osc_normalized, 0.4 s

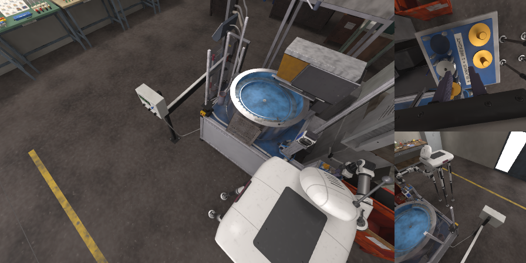R 683 -290 94, 0 -1 -100, -100 -4 0, 32. Base. Camera -214 325 1235, 34 33 -88, 68 -73 -1

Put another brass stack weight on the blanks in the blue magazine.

[-0.283, -0.008, 0.006, 0.000, 0.000, 0.000, 0.41, 0.000, 0.000, 0.000]
